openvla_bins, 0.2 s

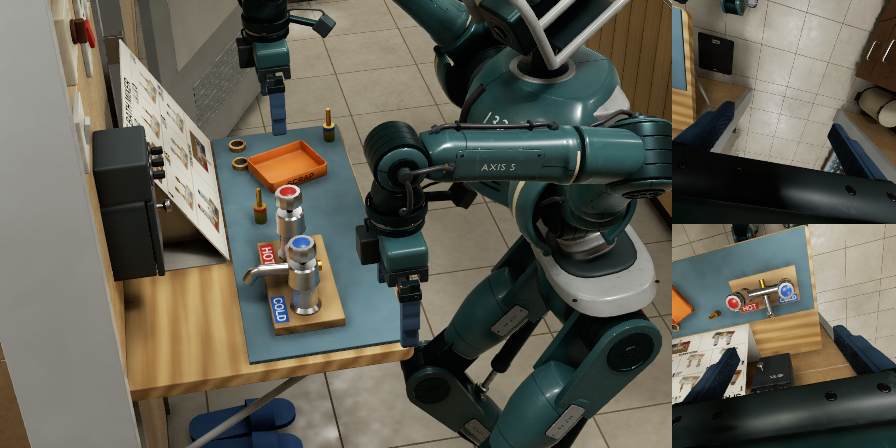R -94 -176 1677, 4 80 59, 19 58 -80, 110. L 73 95 1331, 4 80 59, 19 58 -80, 110. Base. Camera 1263, -4 -80 -59

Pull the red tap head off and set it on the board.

129 136 153 128 128 128 162 128 128 128 128 128 128 255 128 128 128
